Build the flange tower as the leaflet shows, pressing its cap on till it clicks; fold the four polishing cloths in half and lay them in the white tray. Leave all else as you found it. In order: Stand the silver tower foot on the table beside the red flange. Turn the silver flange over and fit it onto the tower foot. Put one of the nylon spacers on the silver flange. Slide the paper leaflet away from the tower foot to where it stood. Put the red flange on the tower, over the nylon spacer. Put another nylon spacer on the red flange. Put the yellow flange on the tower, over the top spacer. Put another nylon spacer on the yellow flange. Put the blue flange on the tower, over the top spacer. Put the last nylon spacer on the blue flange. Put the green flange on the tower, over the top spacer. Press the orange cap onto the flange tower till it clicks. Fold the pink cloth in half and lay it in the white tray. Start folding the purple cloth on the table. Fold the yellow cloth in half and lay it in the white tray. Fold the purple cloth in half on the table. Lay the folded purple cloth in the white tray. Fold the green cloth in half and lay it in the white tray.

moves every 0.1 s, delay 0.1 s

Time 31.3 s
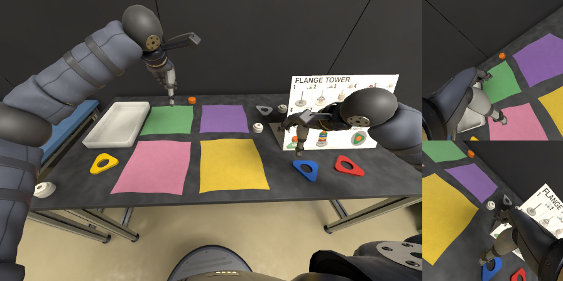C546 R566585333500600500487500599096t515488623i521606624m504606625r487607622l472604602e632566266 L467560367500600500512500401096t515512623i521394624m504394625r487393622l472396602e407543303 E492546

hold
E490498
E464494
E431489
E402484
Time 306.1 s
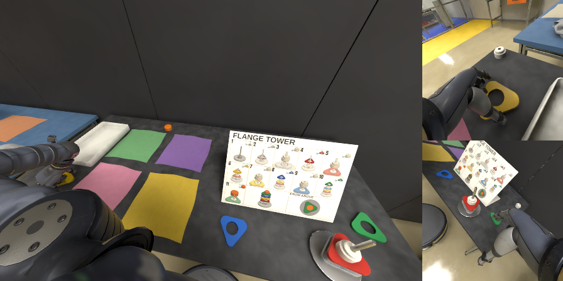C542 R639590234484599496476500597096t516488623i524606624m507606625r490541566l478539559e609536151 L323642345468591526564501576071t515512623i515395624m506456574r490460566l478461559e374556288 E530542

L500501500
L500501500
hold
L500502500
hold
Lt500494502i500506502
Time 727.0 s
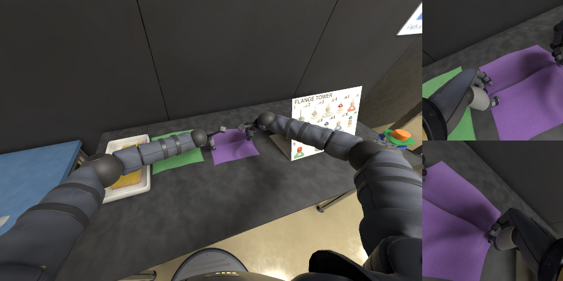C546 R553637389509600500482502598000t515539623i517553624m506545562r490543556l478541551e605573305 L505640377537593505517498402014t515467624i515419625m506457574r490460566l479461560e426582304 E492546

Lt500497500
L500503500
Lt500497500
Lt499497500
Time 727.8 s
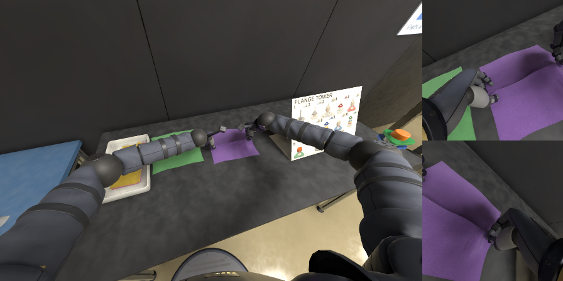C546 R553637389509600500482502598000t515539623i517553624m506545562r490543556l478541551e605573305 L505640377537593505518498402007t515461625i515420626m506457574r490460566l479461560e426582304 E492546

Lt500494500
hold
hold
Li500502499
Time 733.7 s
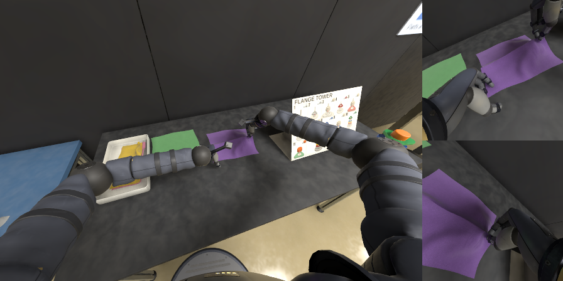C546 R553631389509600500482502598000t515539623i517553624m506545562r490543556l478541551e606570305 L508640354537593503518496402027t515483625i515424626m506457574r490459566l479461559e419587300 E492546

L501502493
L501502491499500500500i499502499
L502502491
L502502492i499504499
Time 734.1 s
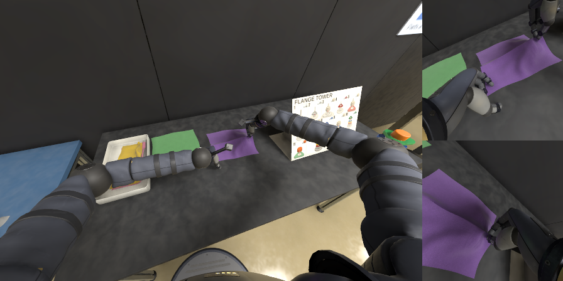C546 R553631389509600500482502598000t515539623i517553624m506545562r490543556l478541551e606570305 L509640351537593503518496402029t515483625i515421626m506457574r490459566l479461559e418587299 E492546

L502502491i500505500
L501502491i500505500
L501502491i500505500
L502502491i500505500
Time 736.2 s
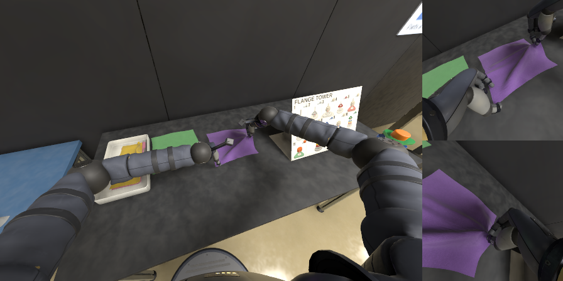C546 R553631389509600500482502598000t515539623i517553624m506545562r490543556l478541551e606570305 L508634353537593502518495402027t515483625i515424626m506457574r490459566l479461559e418585300 E492546

L495499531e505492505
L494498530501500500500
L494498530
L495499529
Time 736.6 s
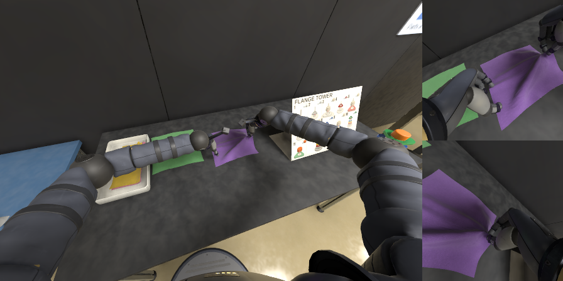C546 R553631389509600500482502598000t515539623i517553624m506545562r490543556l478541551e606570305 L506633367537593503518496402027t515483625i515424626m506457574r490459566l479461559e420582302 E492546

L496499523501500500500
L497498514
L498499507
hold
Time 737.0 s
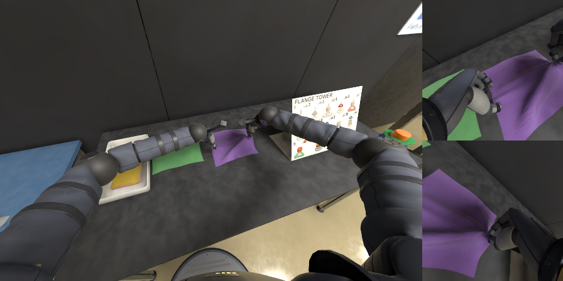C546 R553631389509600500482502598000t515539623i517553624m506545562r490543556l478541551e606570305 L505633376537593503517497402027t515483625i515424626m506457574r490459566l479461559e424580304 E492546

hold
L501502499
L501504500
L502506500501499500500
L502508500501498500500
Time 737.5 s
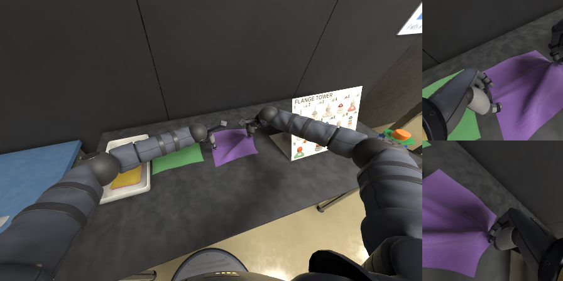C546 R553631389509600500482502598000t515539623i517553624m506545562r490543556l478541551e606570305 L505634376537593504517497402027t515483625i515424626m506457574r490459566l479461559e424581304 E492546

L502509500
L502508500501499500500
L501507500
L500506500
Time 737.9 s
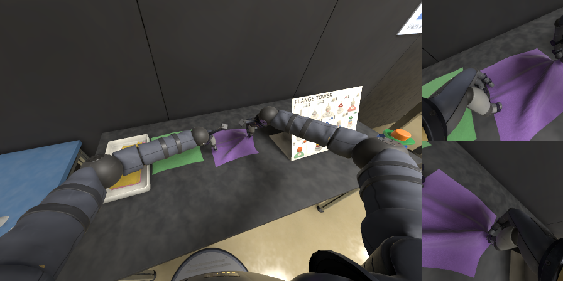C546 R553631389509600500482502598000t515539623i517553624m506545562r490543556l478541551e606570305 L506637376537593506519498402027t515483625i515424626m506457574r490459566l479461559e426583303 E492546

L500505500
L500504500
hold
hold
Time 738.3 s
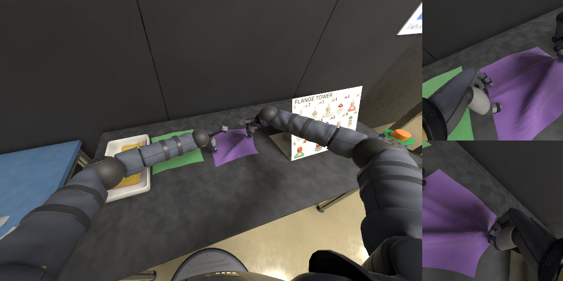C546 R553631389509600500482502598000t515539623i517553624m506545562r490543556l478541551e606570305 L506640376537593506520499402027t515483625i515424626m506457574r490459566l479461559e427584303 E492546

hold
L500500499
L500501499
L499502500
L499503500
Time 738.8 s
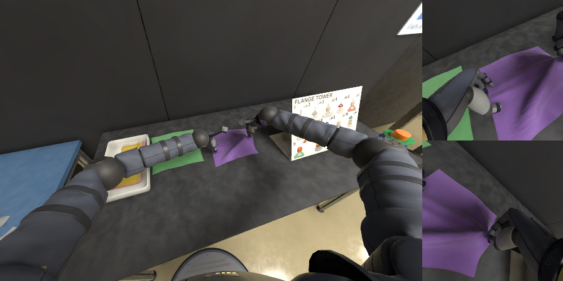C546 R553631389509600500482502598000t515539623i517553624m506545562r490543556l478541551e606570305 L506640376537593506520499402027t515483625i515424626m506457574r490459566l479461559e426585303 E492546

L500503500
L500503500
L500504500i499499500
hold
hold
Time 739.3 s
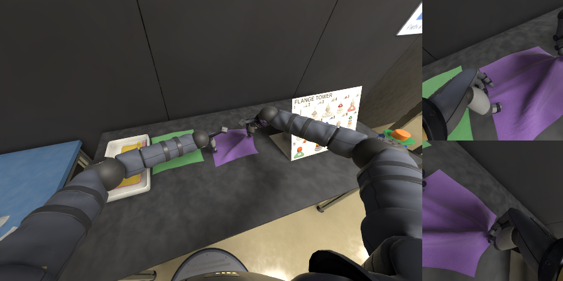C546 R553631389509600500482502598000t515539623i517553624m506545562r490543556l478541551e606570305 L506640377537592507520499402027t515483625i515424625m506457574r490459566l479461559e427585303 E492546

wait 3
Lt500494500i500505500
hold
hold
Lt500494500i500506500
L500503499t500495500
Lt500494500i500506500
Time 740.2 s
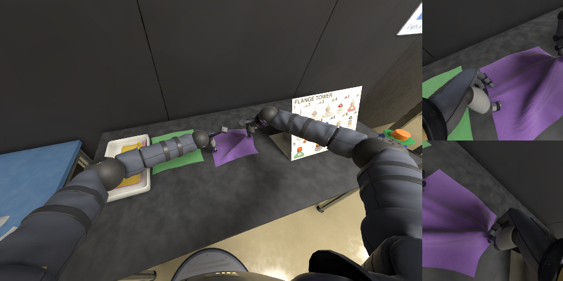C546 R553631389509600500482502598000t515539623i517553624m506545562r490543556l478541551e606570305 L506640377537592507520499402023t516479625i515426626m506457574r490459566l479461559e427585303 E492546

Lt500494499i500508499
Lt500495499i500509499
L500504498t500495500
Lt499497500i500507499
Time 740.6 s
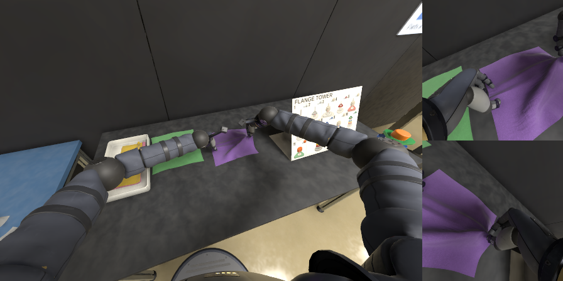C546 R553631389509600500482502598000t515539623i517553624m506545562r490543556l478541551e606570305 L506640377537592507520499402015t516472624i515429626m506457574r490459566l479461559e427585303 E492546

Lt499497500i500508499
Lt499496500
hold
L500504499t499496500i500507500
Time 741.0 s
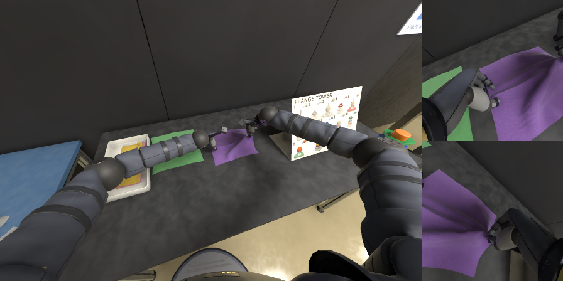C546 R553631389509600500482502598000t515539623i517553624m506545562r490543556l478541551e606570305 L506640377537592507520499402010t515469625i515432626m506457574r490459566l479461559e427585303 E492546

Lt499495500
Lt499495500i500506500
Lt500494499i501508499
L500505499t499493499i501509499
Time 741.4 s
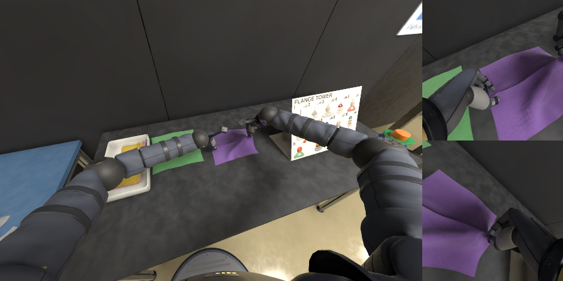C546 R553631389509600500482502598000t515539623i517553624m506545562r490543556l478541551e606570305 L506640377538592507520499402004t515466625i515437626m506457574r490459566l479461559e427585303 E492546

Li501509499
Li501509499
Lt500497500i501510498
Lt500497501i501511498
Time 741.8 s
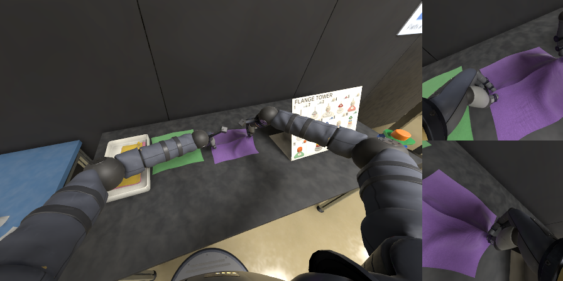C546 R553631389509600500482502598000t515539623i517553624m506545562r490543556l478541551e606570305 L506640377537592507520499402000t515460624i516440627m506457574r490459566l479461559e427585303 E492546

L501504498t500496500i501507498
Lt500495500
L501505498t501495498i502512497
Lt502485493i504523492m500500498r500500498l500500498
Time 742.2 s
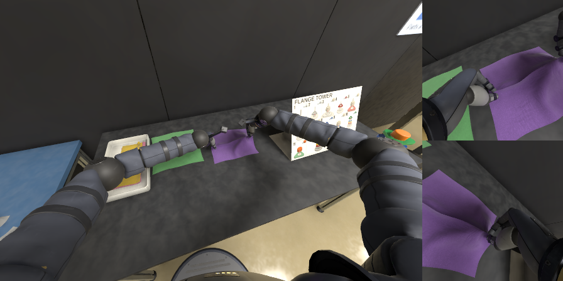C546 R553631389509600500482502598000t515539623i517553624m506545562r490543556l478541551e606570305 L506640377537592507520499402000t515458625i516441627m506457574r490459566l479461559e427585303 E492546

Lt503475487i506533485m500500497r500500497
L501504499t503471485i506534483m500500497l501500497
Lt503471486m500500497r500500497
Lm500500497r500500497l501499498
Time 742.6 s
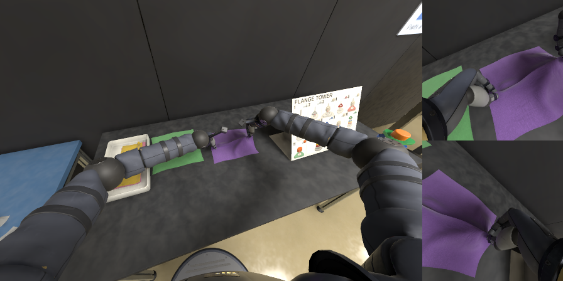C546 R553631389509600500482502598000t515539623i517553624m506545562r490543556l478541551e606570305 L506640377537592507520499402000t516458624i517445627m506457571r490459563l479461557e427585303 E492546

Lm500500497l500500498
Lm500500497r500500497l500500498
Lm500500497l500500498
Lm500500497r500499497l500499498
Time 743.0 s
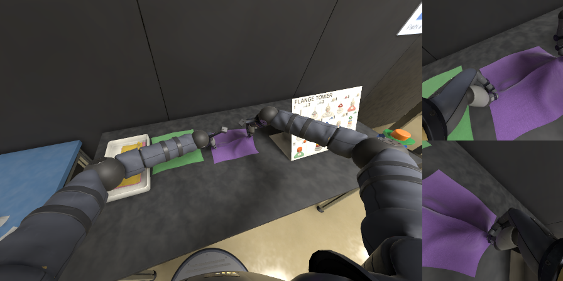C546 R553631389509600500482502598000t515539623i517553624m506545562r490543556l478541551e606570305 L506640377537592507520499402000t516458624i516445627m506457567r490460560l479460554e427585303 E492546

Lm500500497r500499497l500499498
Lm500499498l500499498
Lm500499498r500499498
Lm500499499l500499499
Lm500499499r500499499
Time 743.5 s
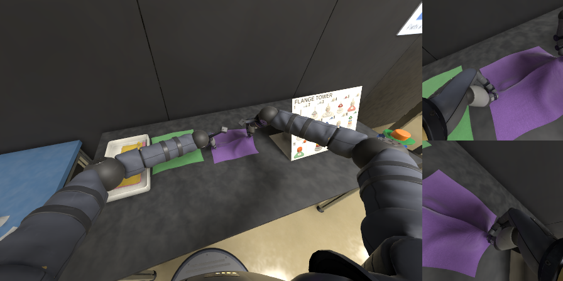C546 R553631389509600500482502598000t515539623i517553624m506545562r490543556l478541551e606570305 L506640377537592507520499402000t516458624i516445627m506456563r490458556l478459551e427585303 E492546

Lr500499499
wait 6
Rt502515494i503486494 L501502500t503472487i506531485
R500500500t502516494 L501499500t502474488i505529486
R500499500i502485494 L501494500t502475489i505528487
R500497500 L500490500t502476490i505527488
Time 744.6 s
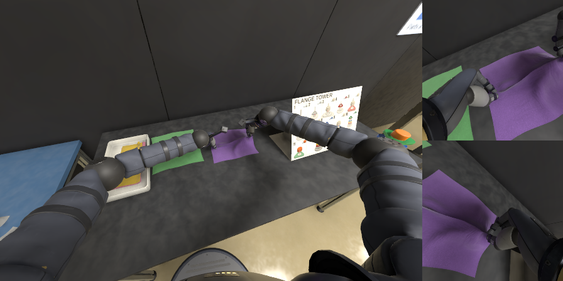C546 R553631389509600500482502598000t515542622i519550623m506545563r490543556l478541551e606570305 L506640376537593506520498402000t515458624i516445627m506455563r490457556l478458551e427585303 E492546

R500496500 L500488500t502477490
R500496500t501498502i499503502m500498512r500497510l501498508 L500487500t502478491i505526489
Rt501500502i499501502
Ri500500501 L500497500i505525489
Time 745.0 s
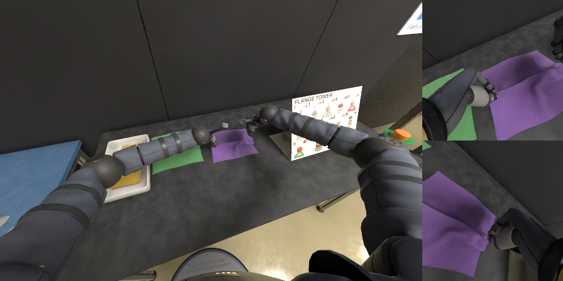C546 R553629389509600500482502598000t514541623i517553625m506543568r490541561l479540555e606570305 L506635376537593506520499402000t515458625i516445627m506455563r490457556l478458551e426583303 E492546

Ri500497499
Rt502510497i502489496m500501499r500500499l500500499
Rt503518493i503482493m500500497r500500497l500500497
Rt502510497i502490497l501500497 Lt502479491
Rt501504499i500496499m500500497r500500497
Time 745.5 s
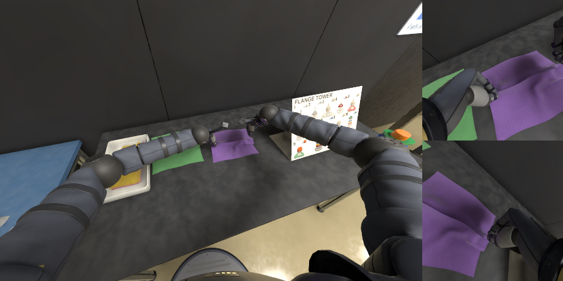C546 R553629389509600500482502598000t514542624i517551625m506544573r490540565l479539558e606570305 L506635376537593506520498402000t515458625i516445627m506455563r490457556l478458551e426583303 E492546

Rm500500497r500500497l501501498
Rt501504498m500500497
Rm500500497r500501498l500501499
Rm500500499
hold
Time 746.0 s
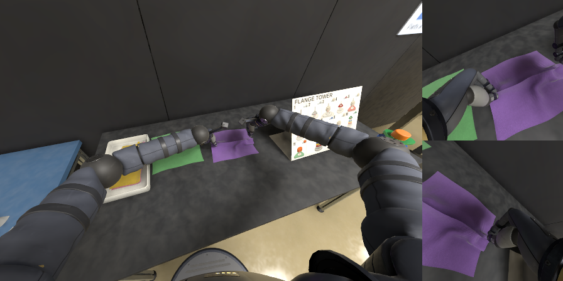C546 R553629389509600500482502598000t514540624i517551626m506543568r490540561l479540555e606570305 L506635376537593506520499402000t515458625i516445627m506455563r490457556l478458551e426583303 E492546

hold
Ri501497499
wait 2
Rt501504499
hold
Rt501503499i500498499 Lt502481492i504523491
R500499498t501497500i500505501m500500502r500500502l500500501 Lt501492496i502512495m500500502r500501503l501501502
R501499497t501488500i499514501m500500505l500499504 L500501500t500508499i500496498m500501508r500501504l500501503
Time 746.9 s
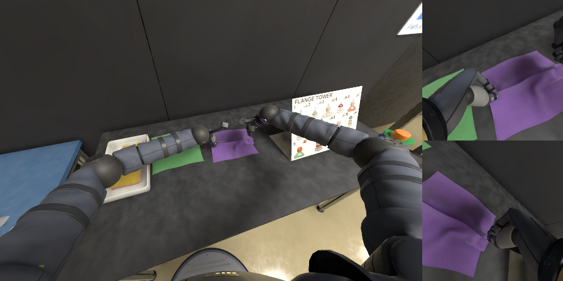C546 R553629389509600500482502598000t514540624i518551626m506543568r490541560l479541555e606570305 L506635376537593506520498402000t515458625i516445627m506455563r490457556l478458551e426583303 E492546

R502500496t501485500i498517500m500500506 Lt500515500i499488499m500500508r500502508l500501505
R502500495r500500502l500498503 Lt500516500i499486499m500501508l500501504
R502500494r500500502l500500502 Li499489500m500501504r500500504
R502500494t500498500i499502500l500500501 Lt500504500m500501503r500500502l500500502
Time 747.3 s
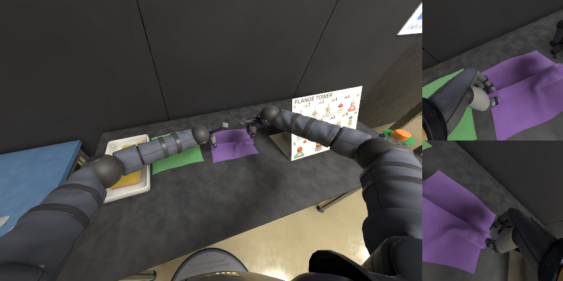C546 R554629387509600500482502598013t515527624i516567626m506543574r490541563l479539558e607570304 L506635376537593506520498402010t515470624i516436625m506455571r490460563l478460556e426583303 E492546

R502500495r500500502 Li499500500r500500502
R503500494 Lt500499500l500500502
R503500490t500501500 L500496499
R504501485 L501492496i500501500l501501502
